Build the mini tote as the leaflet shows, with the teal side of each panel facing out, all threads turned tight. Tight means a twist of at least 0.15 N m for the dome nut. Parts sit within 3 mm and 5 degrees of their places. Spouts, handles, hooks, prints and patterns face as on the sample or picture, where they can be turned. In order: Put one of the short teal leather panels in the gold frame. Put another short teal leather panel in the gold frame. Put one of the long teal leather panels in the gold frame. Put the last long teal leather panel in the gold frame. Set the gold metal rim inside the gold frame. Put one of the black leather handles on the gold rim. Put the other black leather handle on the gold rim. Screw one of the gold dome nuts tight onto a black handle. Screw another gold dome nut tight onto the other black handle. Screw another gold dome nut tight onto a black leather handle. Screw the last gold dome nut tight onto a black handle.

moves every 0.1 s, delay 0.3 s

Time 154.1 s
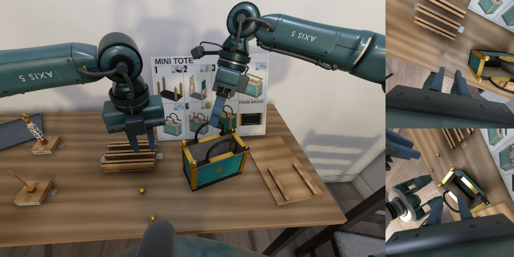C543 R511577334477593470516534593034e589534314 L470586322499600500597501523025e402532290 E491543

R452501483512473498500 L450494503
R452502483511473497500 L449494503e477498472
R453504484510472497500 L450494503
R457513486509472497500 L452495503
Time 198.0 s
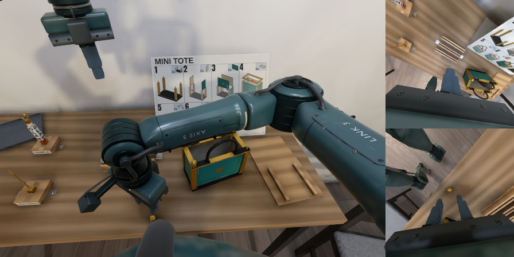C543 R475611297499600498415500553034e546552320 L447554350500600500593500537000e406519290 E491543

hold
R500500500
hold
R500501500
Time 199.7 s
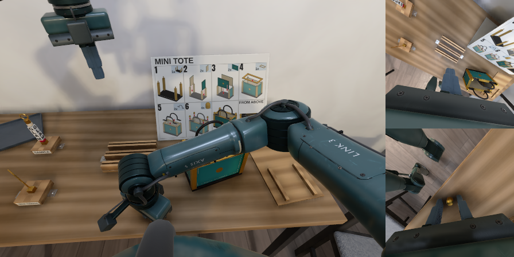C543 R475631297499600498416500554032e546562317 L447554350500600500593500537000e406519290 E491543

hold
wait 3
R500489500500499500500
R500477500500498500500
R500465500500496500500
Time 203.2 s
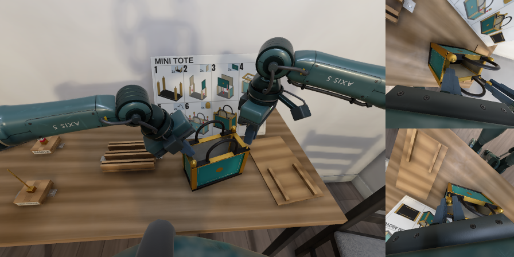C543 R539593334499600499438499422014e607545303 L501601330548586518580449531000e404550292 E491543

hold
hold
R500502501
R501505501
R501506501
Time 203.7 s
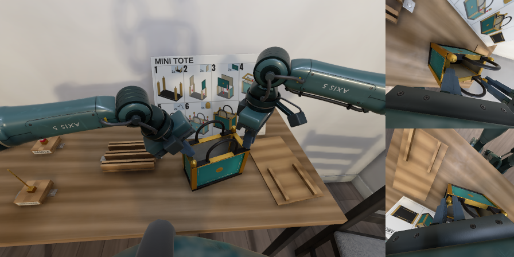C543 R538592334499600499438499421014e606544304 L500597330548585519580448531000e403547292 E491543

R500505501
R500505500
R500505500
hold
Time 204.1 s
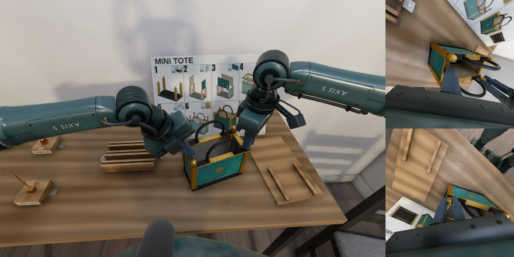C543 R538594335499600499438499421014e606544304 L500597330548585519580448531000e403547292 E491543

hold
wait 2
R500501500500523500500e500498500
R500501500500546500500
R500501500500554500500
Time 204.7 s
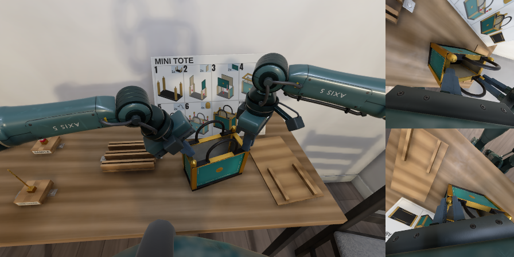C543 R538595335499600499438499421014e606545304 L500597330548585519580448531000e403547292 E491543

R500501500500555500500
R500501500500556500500
R500501500500555500500e500499500
R500501500500555500500
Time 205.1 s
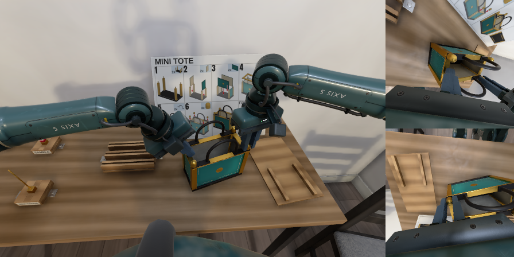C543 R538596335499600500403499474014e606545303 L500598330548585519580448531000e403547292 E491543

R500501500500555500500
R500501500500556500500
R500501500500555500500
R500501500500556500500
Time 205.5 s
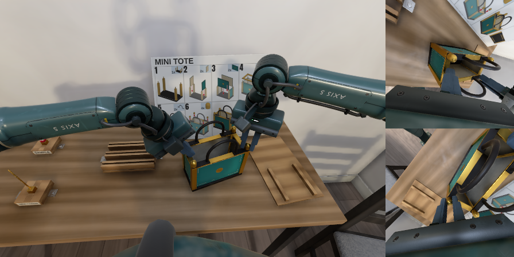C543 R538596335499600500416499554014e606545303 L500598330548585519580448531000e403547292 E491543

R500501500500556500500e500500500
R500501500500555500500
R500501500500555500500
R500501500500556500500
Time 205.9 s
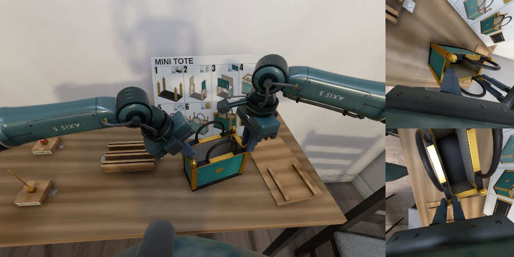C543 R538596335499600500494500600014e606546303 L500598330548585518580448531000e403547292 E491543

R500501500500556500500
R500501500500556500500e501498500
R500501500500555500500
R500501500500555500500
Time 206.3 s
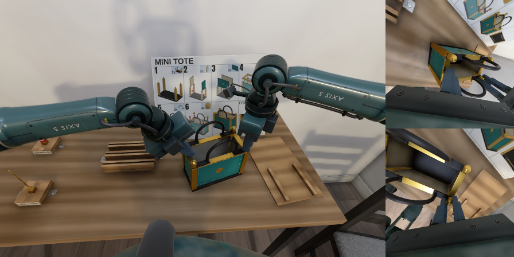C543 R538596335499600500561501579014e606547303 L500598330548585518580448531000e403547292 E491543

R500501500500556500500
R500501500500556500500
R500501500500555500500
R500501500500555500500
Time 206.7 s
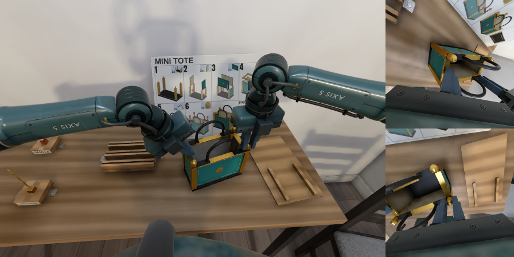C543 R538596335499600500600501508014e606547303 L500597330548585518580448531000e403547292 E491543

R500501500500555500500
R500501500500556500500e500500500
R500501500500556500500
R499501500500556500500
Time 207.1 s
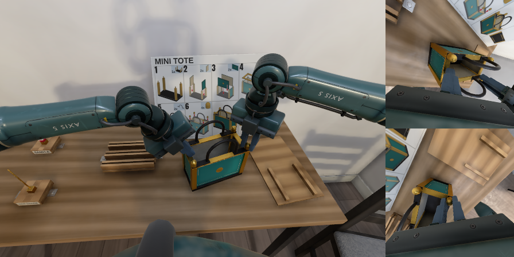C543 R538596335500600499574500432014e606548303 L500597330548585518580448531000e403547292 E491543

R499501500500551500500
R499501500501532500500
hold
hold
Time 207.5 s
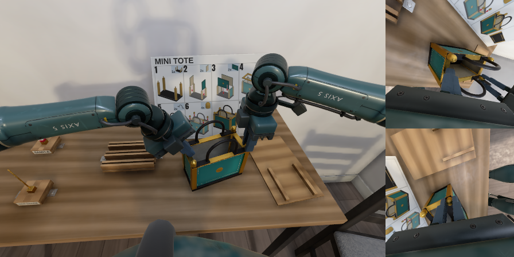C543 R538596335499600499500499400014e606549303 L500597330548586518580448531000e403547292 E491543

R500500500500500500500
hold
R499500500500499500510
R499501500500499500507
hold
R501500501
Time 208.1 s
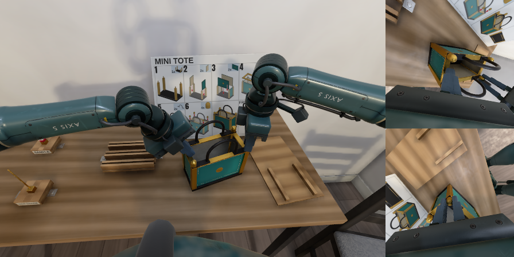C543 R538596335500600500480500402014e606549303 L500597330548585518580448531000e403547292 E491543

R501500501500497500500
R500500501500479500500
R500500500500459500500
R500500500500449500500
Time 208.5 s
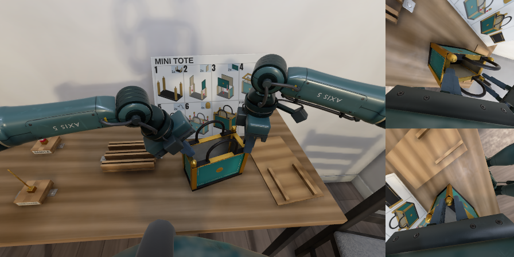C543 R538596334500600500481500402021e606549303 L500597330549585518580448530000e403547292 E491543

R501500501500447500500e501495500
R501500501500447500500
R500500500500448500500
R500500500500447500500
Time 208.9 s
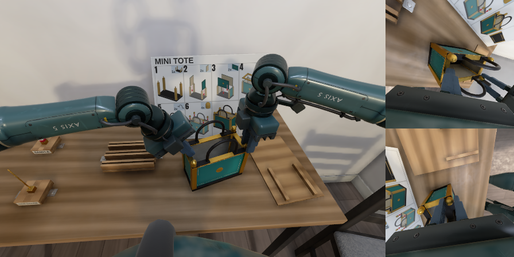C543 R538596334499600500531500405021e606549303 L500597330548585518580448530000e403547292 E491543

R500499501500448500500
R500500501500448500500
R500500501500447500500
R500500500500447500500
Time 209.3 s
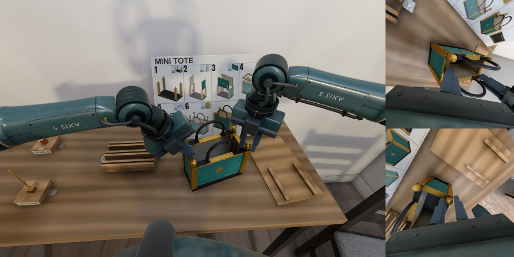C543 R538596334499600500590500455021e606548303 L500597330548585518580448530000e403547292 E491543

R500500500500448500500
R500501500500448500500e501495500
R500501501500447500500
R501500500500447500500
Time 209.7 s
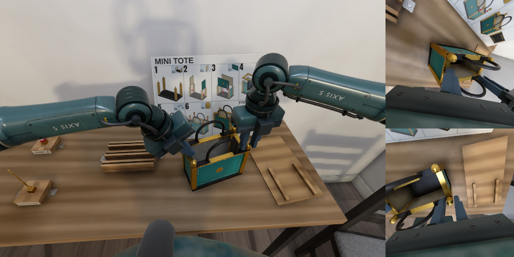C543 R538595335499600500595501531021e606547303 L500597330548585518580448531000e403547292 E491543

R500500500499448500500
R500500500500447500500
R500501501500448500500
R500501501500447500500
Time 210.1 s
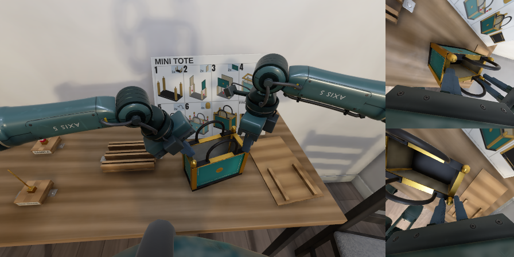C543 R538596335499600500545500589021e606546303 L500598330549585518580448531000e403547292 E491543

R500500500500448500500
R500500500500448500500
R500500500500447500500
R500501501500447500500e501495500
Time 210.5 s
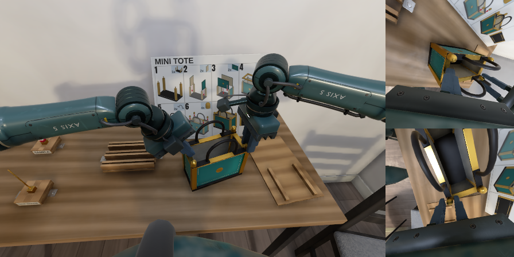C543 R538596335499600500468500595021e606546303 L500598330548585518580448531000e403547292 E491543

R500501500500448500500
R501500501500447499500
R501500500500447499500
R500500501500447500500
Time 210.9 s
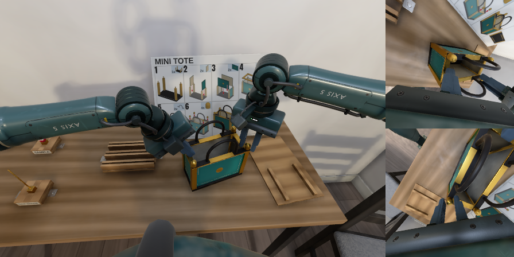C543 R538596334499600500411499545021e606545303 L500598330548585518580448531000e403547292 E491543

R500500500500447500500
R500500500500448500500
R500500500500451500500
R500501501500470500500
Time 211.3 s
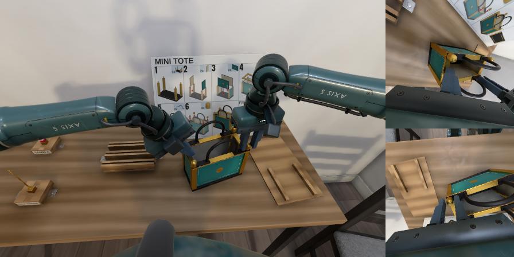C543 R538596335499600500405499468021e606545303 L500598330549585518580448531000e403547292 E491543

hold
R500501500500498500500
R500500500
hold
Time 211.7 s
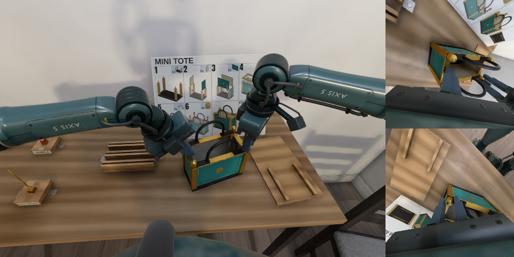C543 R538596335499600500444499417021e607545303 L500598330549585518580448531000e403547292 E491543

R500500501500501500479
hold
hold
hold
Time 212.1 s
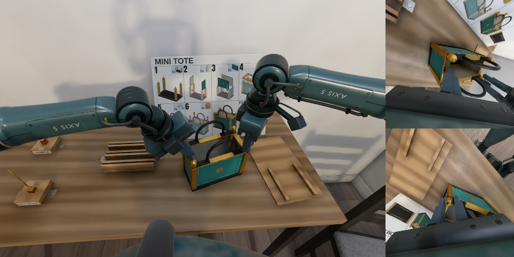C543 R538596334499600500445499416021e607545303 L500598330549585518580448531000e403547292 E491543

R500500500500504500500
R500500500500523500500
R500500500499544500500e499497501
R500500500499554500500
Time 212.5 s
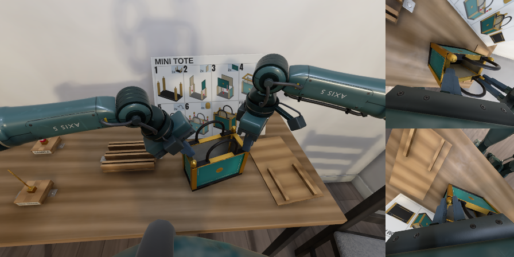C543 R538596335499600500445499417015e606545303 L500598330549585519580448531000e403547292 E491543

R500500500500555500500
R500500500500555500500
R500500500500556500500
R500500500500556500500
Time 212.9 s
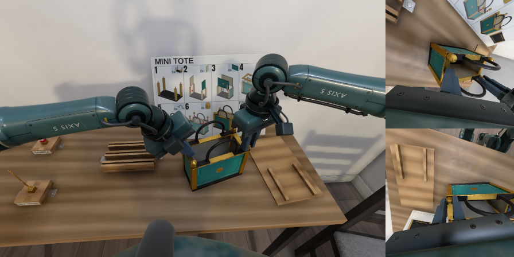C543 R538596334499600500409499458015e606544303 L500598330549585518580448531000e403547292 E491543

R500500500500556500500
R500500500500556500500
R500500500500556500500e500500500
R500500500500556500500
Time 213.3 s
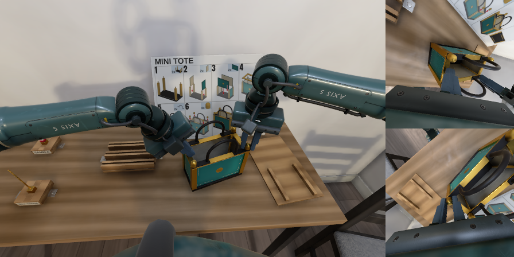C543 R538596334499600500408500538015e606545303 L500598330549585518580448531000e403547292 E491543

R500500500500556501500
R500500500500556500500
R500500500500556500500
R500500500500556500500e500500500
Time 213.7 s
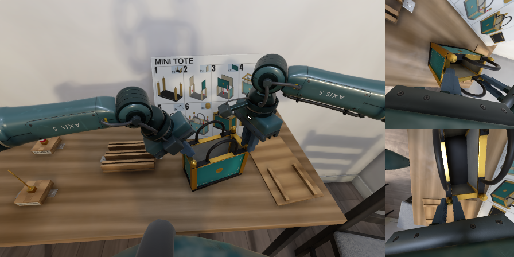C543 R539599334500600499466500594015e607549303 L501601330549585518580448530000e404550292 E491543

R500500500500557500500
R500500500500556500500
R500500500500556500500
R500500500500556500500e500499500
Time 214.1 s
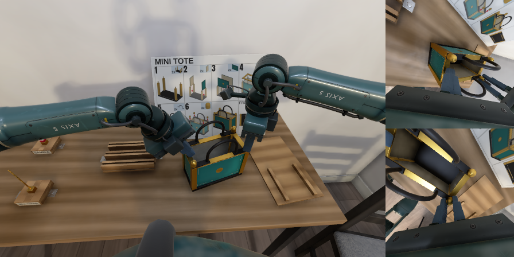C543 R538596334499600499547501588015e606547303 L500598330549585518580448530000e403547292 E491543

R500500500500555500500
R500500500500555500500
R500500500500556500500
R500500500500557500500
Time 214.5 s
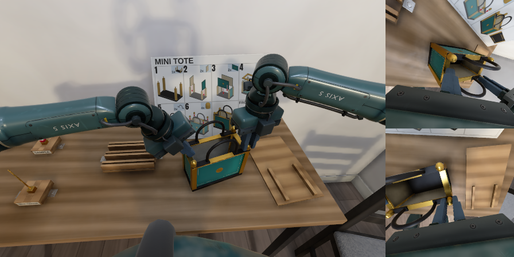C543 R539599334499600499597501523015e607551303 L501601330549585518580448530000e404550292 E491543

R500500500500556500500
R500500500500556500500e500501500
R500500500500556500500
R500500500500556500500
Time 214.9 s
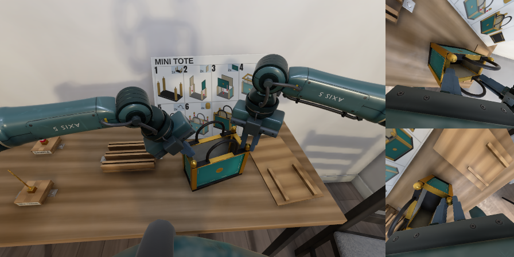C543 R539599334499600500583501444015e607552302 L501601330549585518580448530000e404550292 E491543

R500500500500552500500
R500500500500533500500
R500500500500512500500
hold
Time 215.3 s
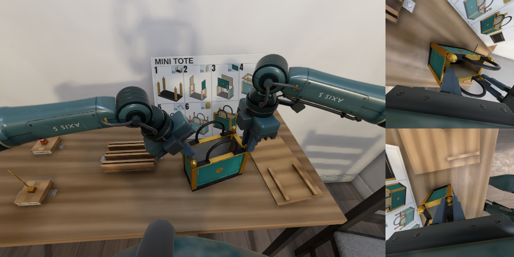C543 R538596334499600500514500401015e606549303 L500598330549585518580448530000e403547292 E491543

hold
R500500500500500500510
R500500500500500500507
hold
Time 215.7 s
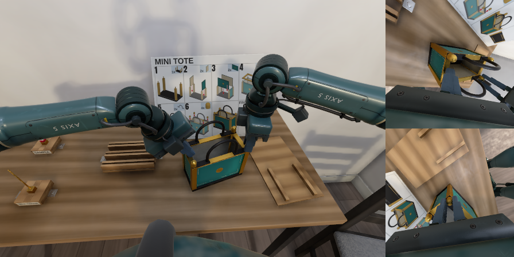C543 R538596334499600500485500401015e606550303 L500598330549585518580448530000e403547292 E491543

hold
R500501501500496500500
R500501501500476500500e500495501
R500500501500456500500
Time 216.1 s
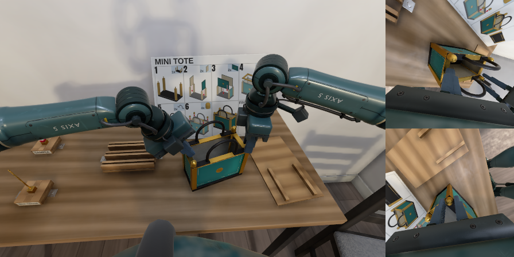C543 R538596334499600500485500401022e606550303 L500598330549585518580448530000e403547292 E491543

R501499501500447500500
R500500500500444500500
R500501500500444500500
R500501500500444500500
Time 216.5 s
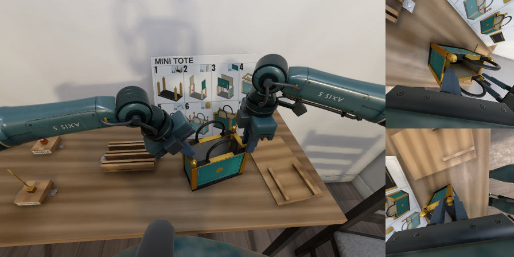C543 R538596335499600500518500402022e606548303 L500598330549585518580448530000e403547292 E491543

R500500501500444500500
R500500501500445500500
R500500501500444500500
R500500500500444500500e501495500
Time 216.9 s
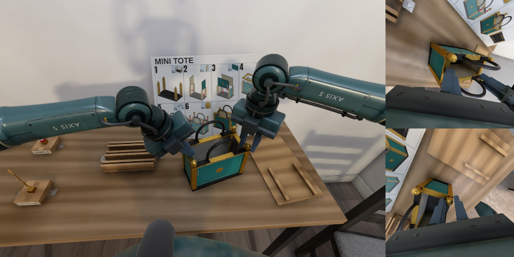C543 R539596334499600500585501448022e606548303 L500597330549585518580448530000e403547292 E491543

R500500500500444500500
R500500500500445500500
R500501501500444500500
R500501501500444500500
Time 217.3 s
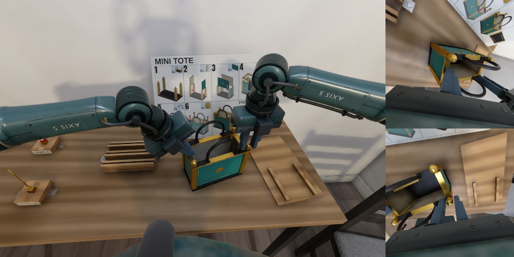C543 R538596335499600500596501528022e606547303 L500598330549585518580448530000e403547292 E491543

R500500500500444500500
R500500500500444500500
R501500500500444500500
R501500501500444500500
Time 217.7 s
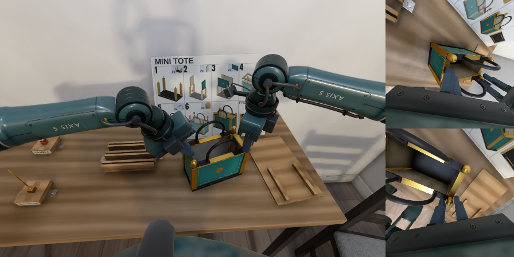C543 R538596335499600500544501590022e606547303 L500598330549585518580448530000e403547292 E491543

R500500501500444500500e501495500
R500500500500444500500
R500501500499444500500
R500501500499444500500
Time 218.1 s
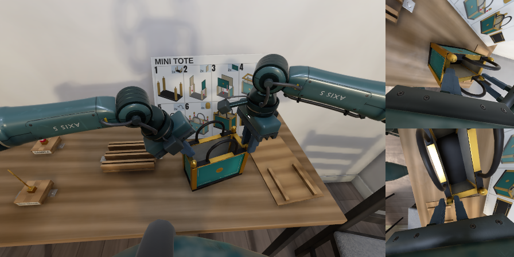C543 R539596335499600500463500593022e606546303 L500598330549585518580448530000e403547292 E491543

R500500501500445500500
R500500500500444500500
R500500500500444500500
R500500500500444500500
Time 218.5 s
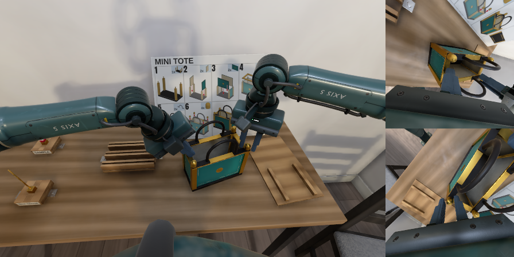C543 R538596335499600499406499534022e606545303 L500598330549585518580448530000e403547292 E491543

R500500501500444500500
R500500501500448500500e501496500
R500501501500468500500
R501501500500488500500
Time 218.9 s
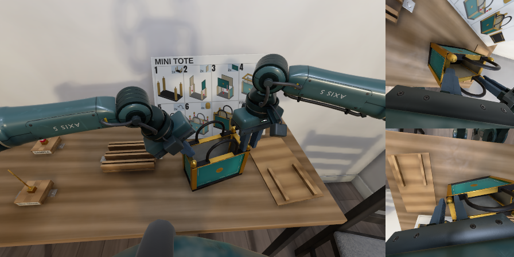C543 R538596334499600499411499453022e606545303 L500598330549585518580448530000e403547292 E491543

hold
R500500500
R500500501500500500478
hold
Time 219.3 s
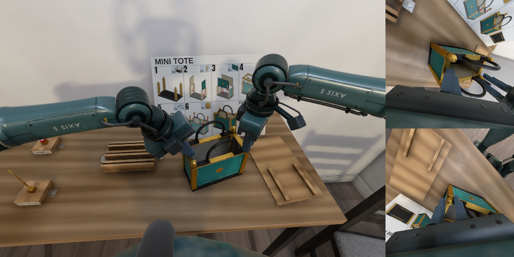C543 R539596335499600499445499417022e606544303 L500598330549585518580448530000e403547292 E491543

hold
R500500501
R500500501501504500500
R500500501501524500500
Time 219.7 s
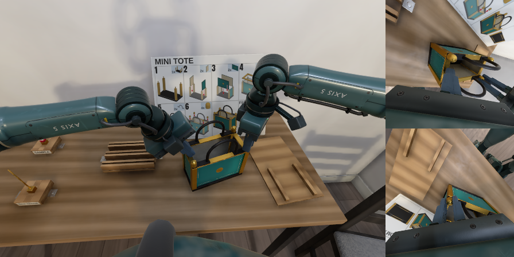C543 R539596334499600499445499416015e607544303 L500598330549585519580448530000e403547292 E491543

R500500501500545500500
R500500501500554500500
R500500501500555500500
R500500501500556500500
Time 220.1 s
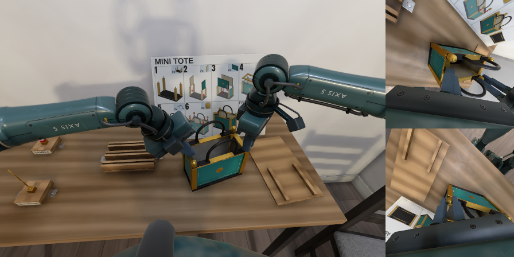C543 R539596334499600500433499425014e607544303 L500598330549585519580448531000e403547292 E491543

R500500501500556500500e499498501
R500500500500556500500
R501500500500556500500
R501500500500556500500
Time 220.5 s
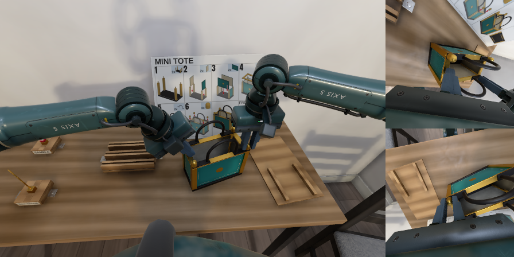C543 R538596335499600500400499498014e606546303 L500598330549585519580448531000e403547292 E491543

R501500500500555500500
R501500500500556500500 L499504500
R501500500500556500500
R501500500500556500500e501500499
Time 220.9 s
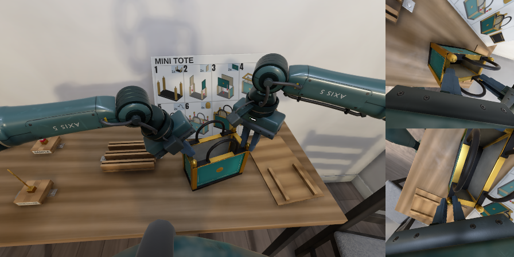C543 R539599334499600500431500573014e607549303 L501601330549585518580448530000e404550292 E491543

R501500500500556500500
R501500500500555500500
R501500500500556500500
R501500500500556500500e502499499
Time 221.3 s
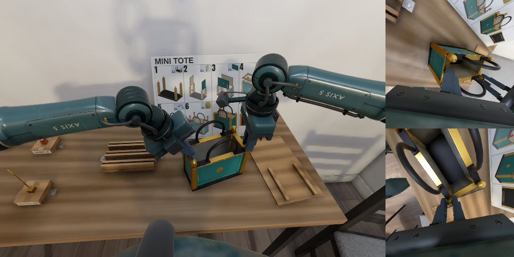C543 R539599334499600500508500600014e607550303 L501601330549585518580448530000e404550292 E491543

R501500500500556500500
R500500500500556500500
R500500500500556500500
R500500499500556500500
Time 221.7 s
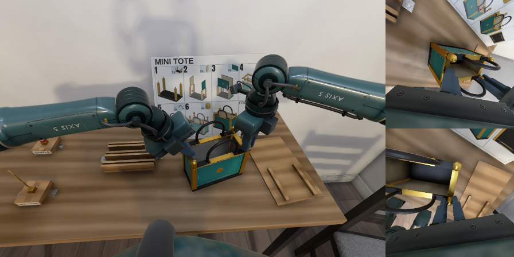C543 R539599334499600500579501561014e607550303 L501601330549585518580448530000e404551292 E491543

R500500499500556500500
R500500500500556500500e500500500
R500500500500555500500
R500500500500556500500
